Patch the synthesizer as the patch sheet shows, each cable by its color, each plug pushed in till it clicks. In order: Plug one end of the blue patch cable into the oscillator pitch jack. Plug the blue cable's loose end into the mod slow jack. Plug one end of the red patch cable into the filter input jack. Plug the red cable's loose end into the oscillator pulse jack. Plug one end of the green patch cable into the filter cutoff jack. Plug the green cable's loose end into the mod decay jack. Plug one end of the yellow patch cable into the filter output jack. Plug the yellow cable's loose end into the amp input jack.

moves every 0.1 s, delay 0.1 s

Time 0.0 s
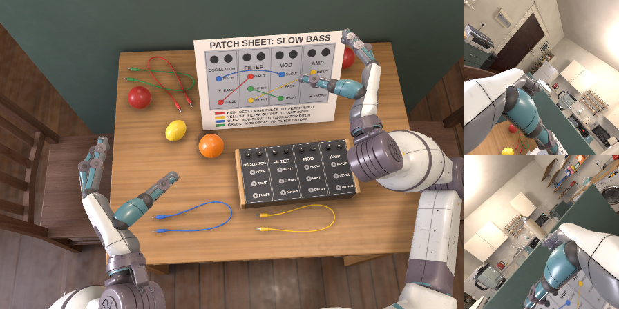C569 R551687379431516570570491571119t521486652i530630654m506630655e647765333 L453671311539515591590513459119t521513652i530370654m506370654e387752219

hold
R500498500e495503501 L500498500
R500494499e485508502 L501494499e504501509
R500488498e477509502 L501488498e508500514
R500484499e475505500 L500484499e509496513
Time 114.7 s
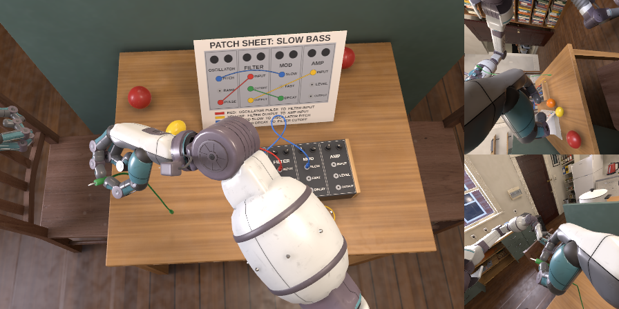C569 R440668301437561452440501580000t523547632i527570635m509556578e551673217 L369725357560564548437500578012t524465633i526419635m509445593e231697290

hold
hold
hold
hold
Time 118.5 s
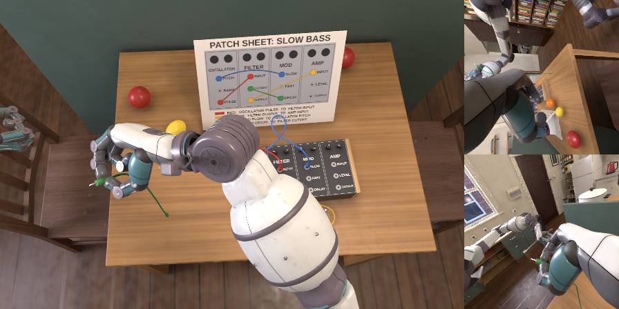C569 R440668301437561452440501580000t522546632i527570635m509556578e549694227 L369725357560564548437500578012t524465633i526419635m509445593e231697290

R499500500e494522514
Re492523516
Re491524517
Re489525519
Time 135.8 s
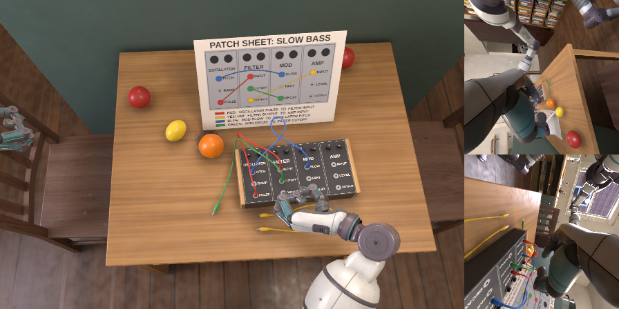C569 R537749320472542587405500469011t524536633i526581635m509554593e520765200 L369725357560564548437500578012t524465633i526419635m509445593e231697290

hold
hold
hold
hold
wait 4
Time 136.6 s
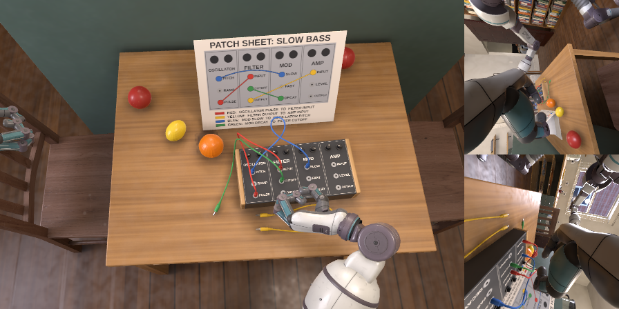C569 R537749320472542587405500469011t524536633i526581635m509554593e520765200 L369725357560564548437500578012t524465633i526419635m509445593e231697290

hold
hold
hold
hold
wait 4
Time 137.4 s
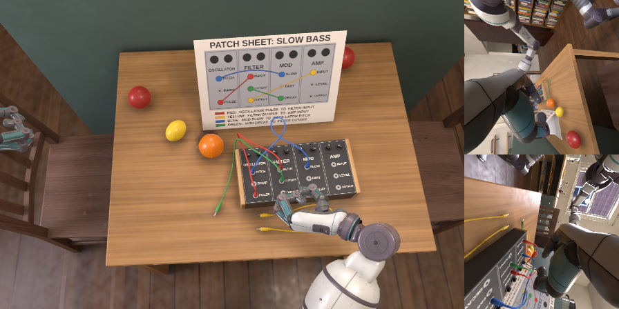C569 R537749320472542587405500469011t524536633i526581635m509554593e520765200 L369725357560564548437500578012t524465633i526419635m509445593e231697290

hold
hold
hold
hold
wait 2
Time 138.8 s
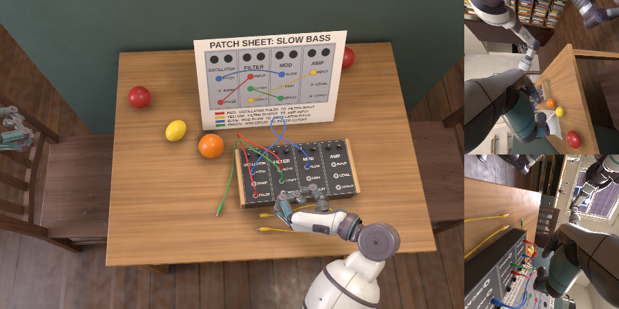C569 R537749320472542587405500469011t524536633i526581635m509554593e520765200 L369725357560564548437500578012t524465633i526419635m509445593e231697290

hold
hold
hold
hold
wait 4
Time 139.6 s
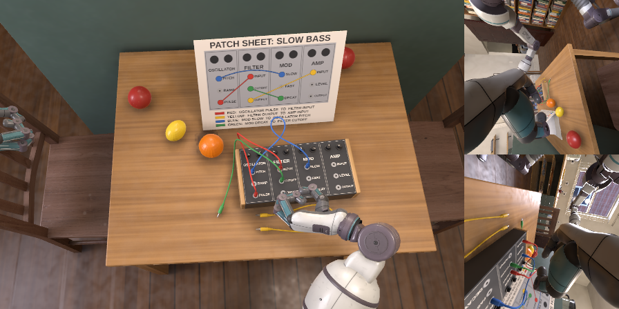C569 R537749320472542587405500469011t524536633i526581635m509554593e520765200 L369725357560564548437500578012t524465633i526419635m509445593e231697290

hold
hold
hold
hold
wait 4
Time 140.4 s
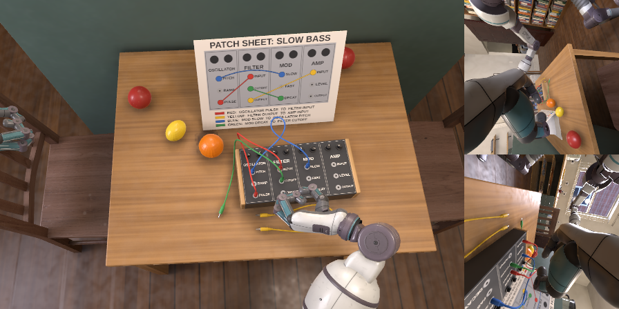C569 R537749320472542587405500469011t524536633i526581635m509554593e520765200 L369725357560564548437500578012t524465633i526419635m509445593e231697290

hold
hold
hold
hold
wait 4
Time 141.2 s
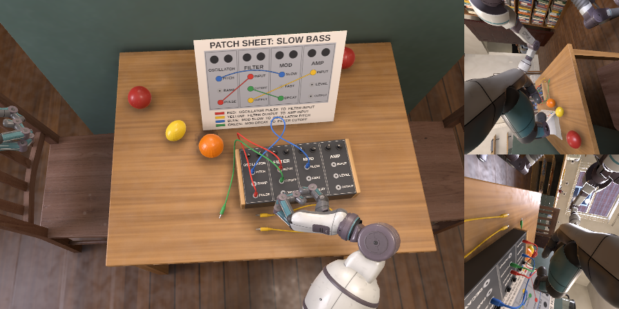C569 R537749320472542587405500469011t524536633i526581635m509554593e520765200 L369725357560564548437500578012t524465633i526419635m509445593e231697290

hold
hold
hold
hold
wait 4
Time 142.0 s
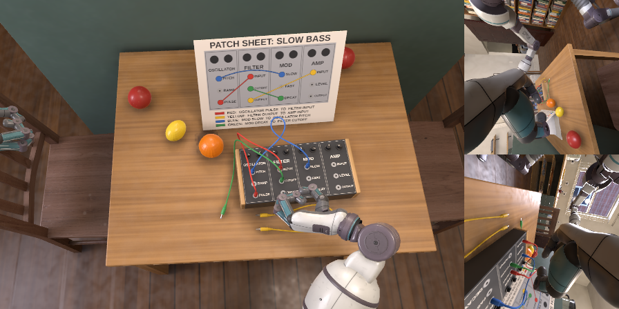C569 R537749320472542587405500469011t524536633i526581635m509554593e520765200 L369725357560564548437500578012t524465633i526419635m509445593e231697290

hold
hold
hold
hold
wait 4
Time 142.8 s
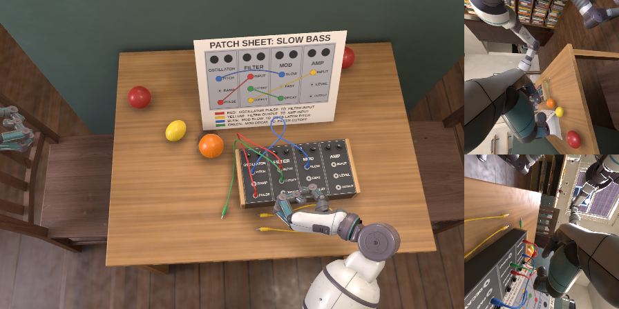C569 R537749320472542587405500469011t524536633i526581635m509554593e520765200 L369725357560564548437500578012t524465633i526419635m509445593e231697290

hold
hold
hold
hold
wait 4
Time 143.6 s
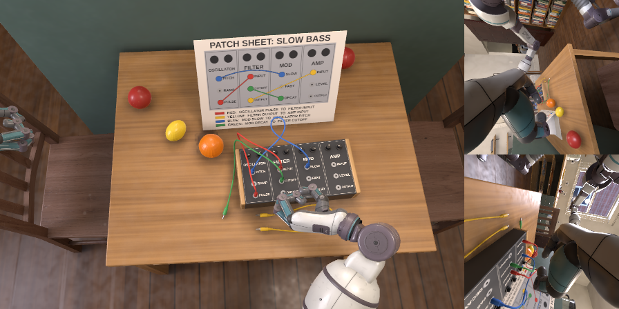C569 R537749320472542587405500469011t524536633i526581635m509554593e520765200 L369725357560564548437500578012t524465633i526419635m509445593e231697290

hold
hold
hold
hold
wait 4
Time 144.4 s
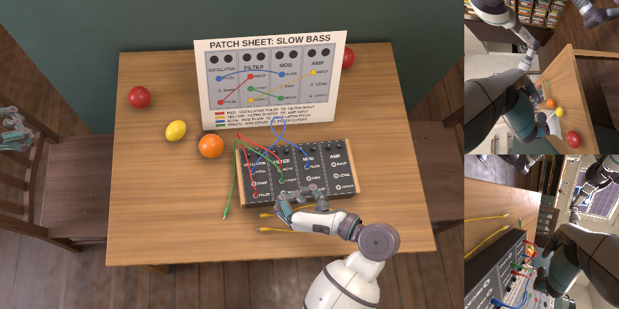C569 R537749320472542587405500469011t524536633i526581635m509554593e520765200 L369725357560564548437500578012t524465633i526419635m509445593e231697290

hold
hold
hold
hold
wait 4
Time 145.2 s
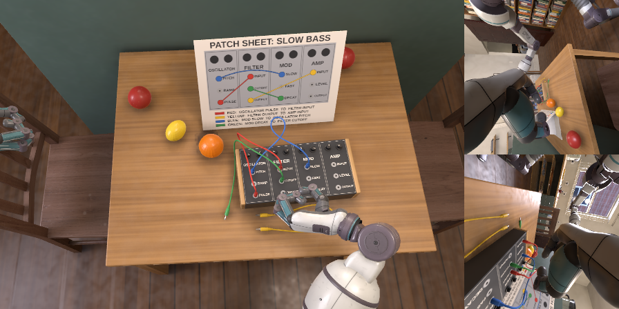C569 R537749320472542587405500469011t524536633i526581635m509554593e520765200 L369725357560564548437500578012t524465633i526419635m509445593e231697290

hold
hold
hold
hold
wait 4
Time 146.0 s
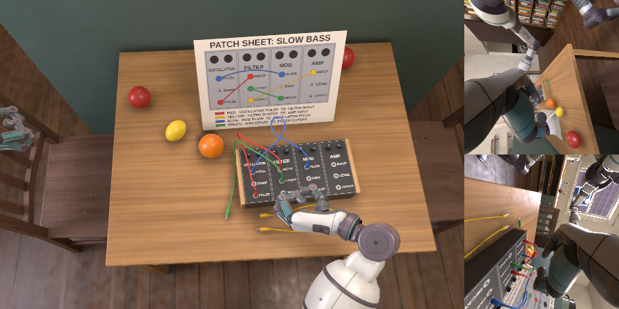C569 R537749320472542587405500469011t524536633i526581635m509554593e520765200 L369725357560564548437500578012t524465633i526419635m509445593e231697290

hold
hold
hold
hold
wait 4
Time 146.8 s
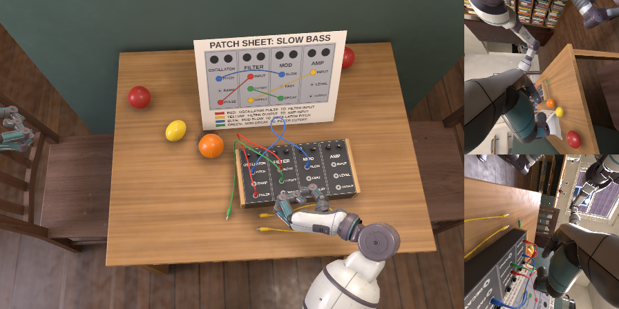C569 R537749320472542587405500469011t524536633i526581635m509554593e520765200 L369725357560564548437500578012t524465633i526419635m509445593e231697290

hold
hold
hold
hold
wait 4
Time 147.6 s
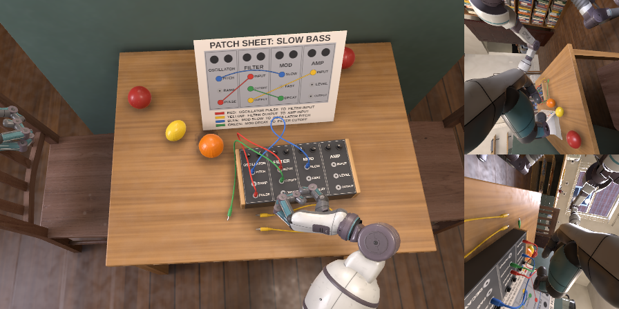C569 R537749320472542587405500469011t524536633i526581635m509554593e520765200 L369725357560564548437500578012t524465633i526419635m509445593e231697290

hold
hold
hold
hold
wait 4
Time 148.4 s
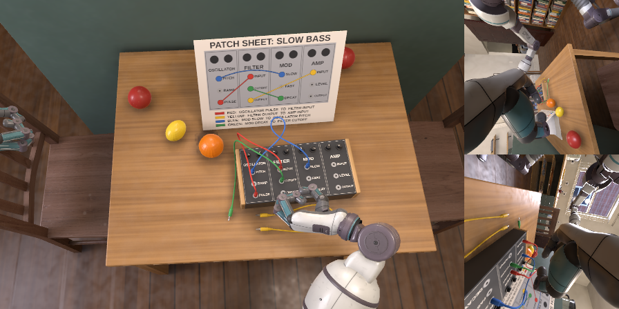C569 R537749320472542587405500469011t524536633i526581635m509554593e520765200 L369725357560564548437500578012t524465633i526419635m509445593e231697290

hold
hold
hold
hold
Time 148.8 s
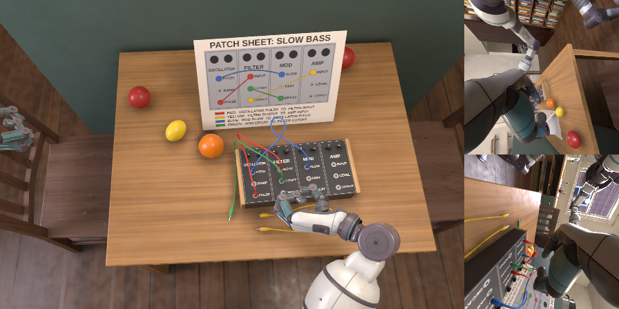C569 R537749320472542587405500469011t524536633i526581635m509554593e520765200 L369725357560564548437500578012t524465633i526419635m509445593e231697290

hold
hold
Re506494493
Re514484483
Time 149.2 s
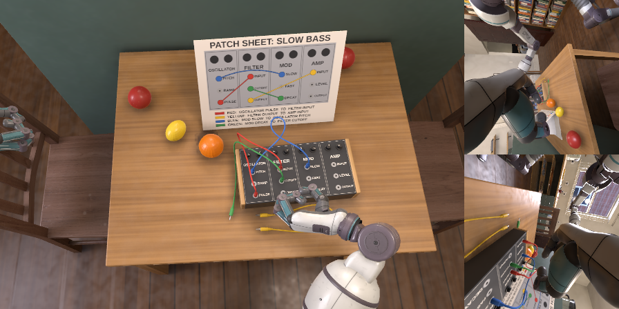C569 R537749320472542587405500469011t524536633i526581635m509554593e520765200 L369725357560564548437500578012t524465633i526419635m509445593e231697290

R501499500e518477477
Re519473477
Re519472478
Re518471479
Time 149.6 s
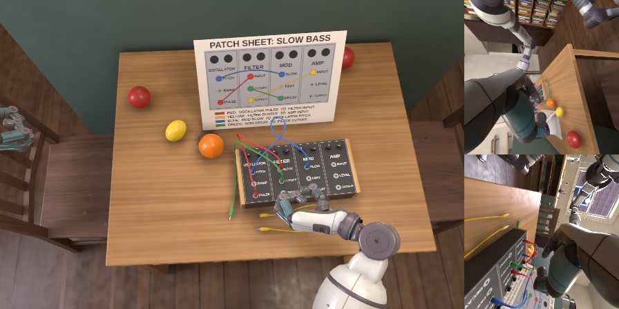C569 R537749320472542586405500469011t524536633i526581635m509554593e528756192 L369725357560564548437500578012t524465633i526419635m509445593e231697290

Re517470481
Re516469483
Re516468485
Re515467487
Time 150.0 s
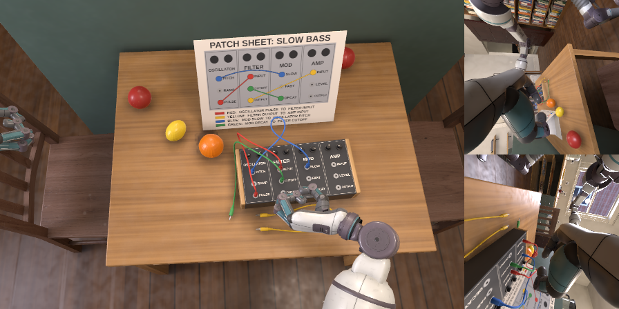C569 R537749320472542586405500469011t524536633i526581635m509554593e535743184 L369725357560564548437500578012t524465633i526419635m509445593e231697290

Re514467489
Re509477493
hold
hold
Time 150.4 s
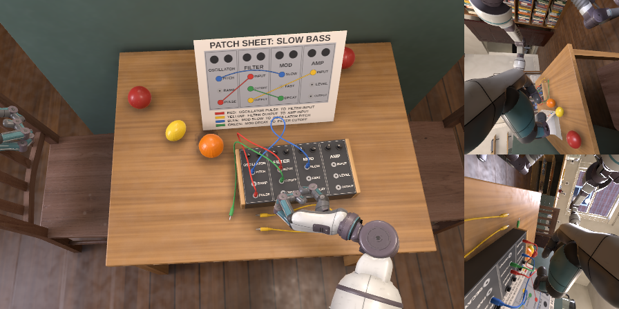C569 R537749320472542586405500469011t524536633i526581635m509554593e541730180 L369725357560564548437500578012t524465633i526419635m509445593e231697290

hold
R493501499495501500500t500496500i499503500
R486503497489503500500
R481508495485504500500i500503500e507479494
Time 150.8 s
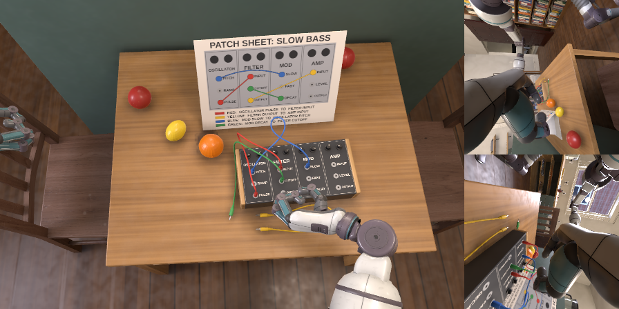C569 R535749320473546585404498471014t524534633i526582635m509554593e541729180 L370725357560564548437500578012t524465633i526419635m509445593e231697290

R479513494483505500500e508475495
R478515495483507500500e508475496
R479516495483508500500
R479516495483508500500
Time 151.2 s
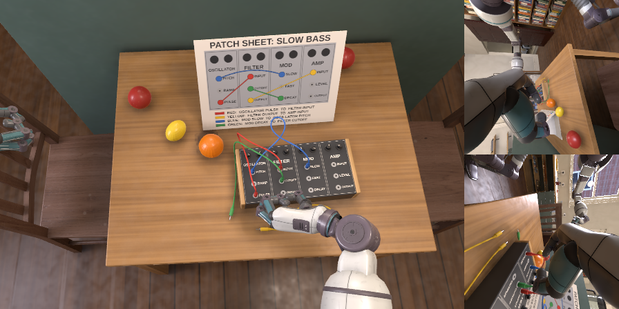C569 R526756317481566573402493481017t524532633i526584635m509554593e544719177 L369725357560564548437500578012t524465633i526419635m509445593e231697290

R480515495483509499500
R480515496484511499500
R480514497485512499500e507472504
R481513498487513499500e506473506
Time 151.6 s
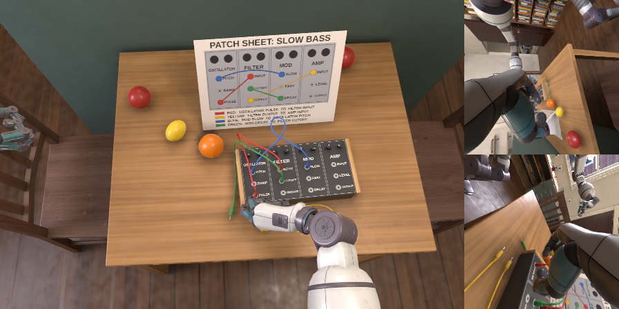C569 R518764315492582556400491498017t524532633i526584635m509554593e547708178 L369725357560564548437500578012t524465633i526419635m509445593e231698290

R482513499488514499500
R482512499489515499500
R482512500490516499500
R482511501491517500500
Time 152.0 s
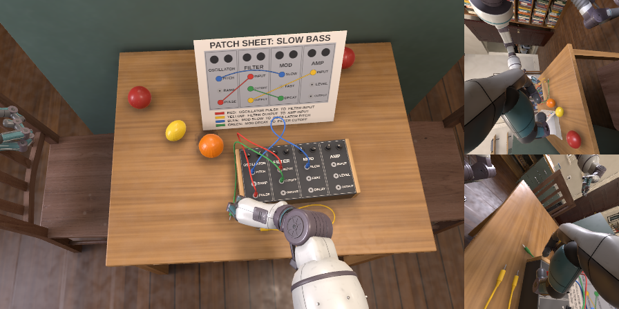C569 R510770313504591540402495521017t524532633i526584635m509554593e550696182 L369725357560564548437500578012t524465633i526419635m509445593e231697290

R483510502492517500500
R483510503494517500500
R484509505495518500500
R485510504497518501500e501477518
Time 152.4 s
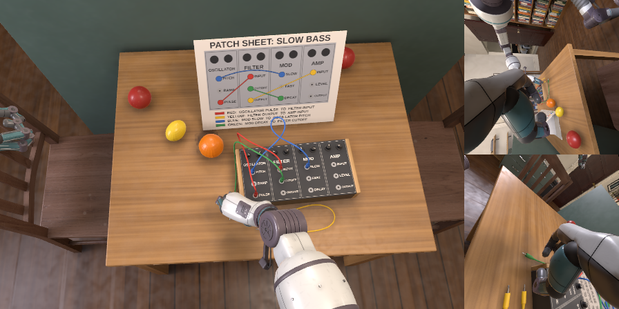C569 R503775313513596526411500546017t524532633i526584635m509554593e552685188 L369725357560564548437500578012t524465633i526419635m509445593e231697290

R487509505498516501500e501480518
R490511504499513501500e500482519
R492510504500510501500e500484517
R495507502
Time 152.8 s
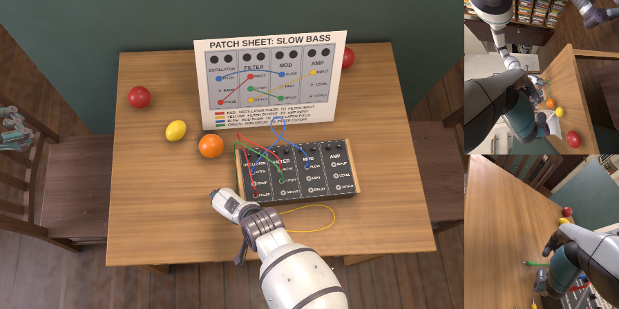C569 R498779315518597519424501565017t524532633i526584635m509554593e552674198 L369725357560564548437500578012t524465633i526419635m509445593e231698290

hold
hold
hold
R500511500
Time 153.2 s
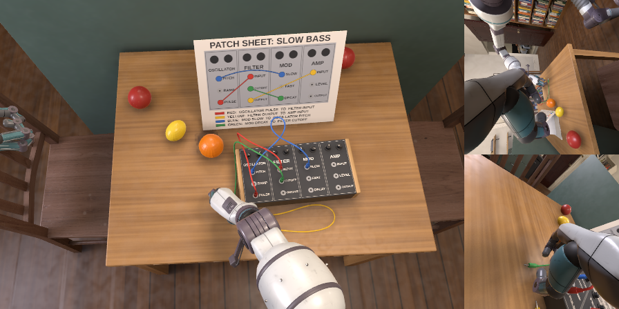C569 R498780315518597519426500567017t524532633i526584635m509554593e552672201 L369725357560564548437500578012t524465633i526419635m509445593e231697290

R500522500501501500500
R500525500
R500519499
R500510499
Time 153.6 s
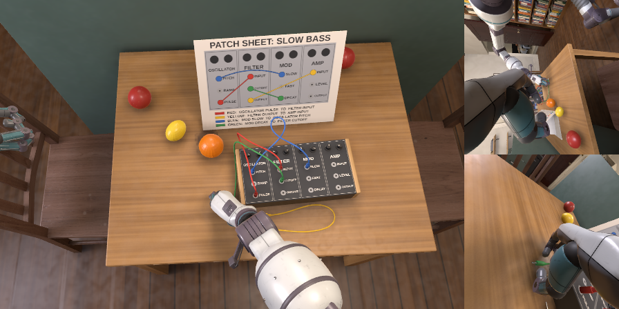C569 R497788316518596520426500567017t524532633i526584634m509554593e552671206 L369725357560564548437500578012t524465633i526419635m509445593e231697290

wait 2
Ri499502502
Rt501501500i500500502
Rt501505501i500497502
hold
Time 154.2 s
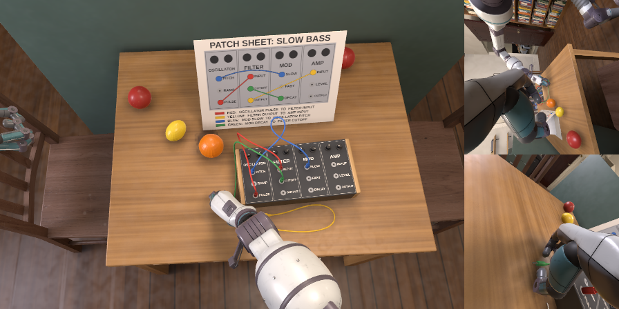C569 R497788316517596520426499568016t523532633i526583634m509554593e552671207 L369725357560564548437500578012t524465633i526419635m509445593e231697290

Ri500497501
Rt500502500i500496501
hold
Rt500502500
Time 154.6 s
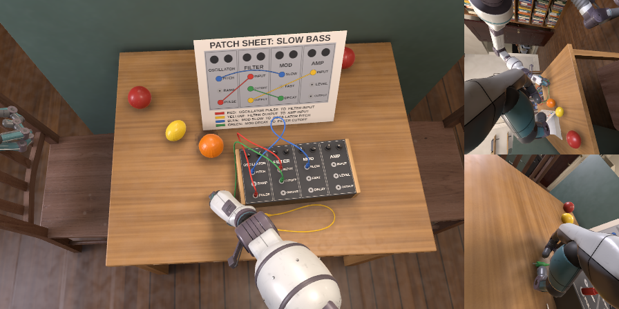C569 R497788316517596520426499568010t524537633i526581634m509554593e552671207 L369725357560564548437500578012t524465633i526419635m509445593e231697290

Rt501502500i500497501
hold
Rt501502501i500497502
Rt500503501i500497502
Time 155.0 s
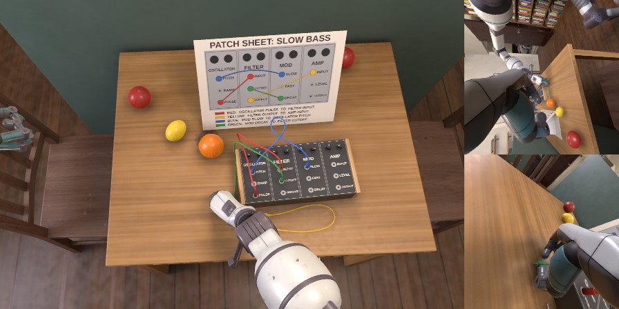C569 R497788316517596520426499568007t524539633i526578634m509554593e552671207 L369725357560564548437500578012t524465633i526419635m509445593e231697290

Ri500497502
Rt500503500i500497501
Rt501503500i500497501
Rt501503500i500497501
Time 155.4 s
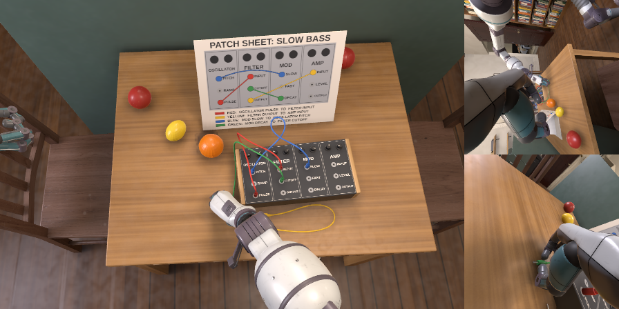C569 R497788316517596520426499568002t523542633i527575634m509554593e552671207 L369725357560564548437500578012t524465633i526419635m509445593e231697290

Rt501503500
Ri500497502
Rt501499500i500501501
Rt501500499i500500501m500500498
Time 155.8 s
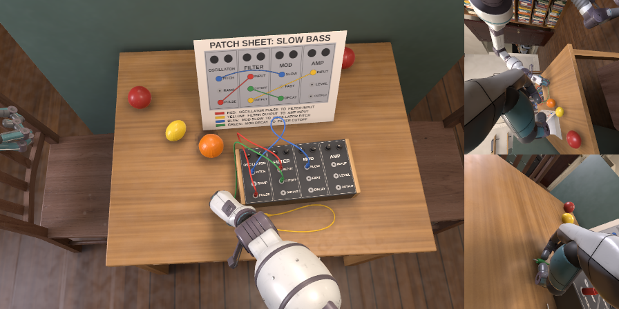C569 R497788316517596520426499568000t524544633i527573634m509554593e552671207 L369725357560564548437500578012t524465633i526419635m509445593e231697290

Rt500502499i500499500m500499496
hold
Ri500498501m500500496
Rm500500496
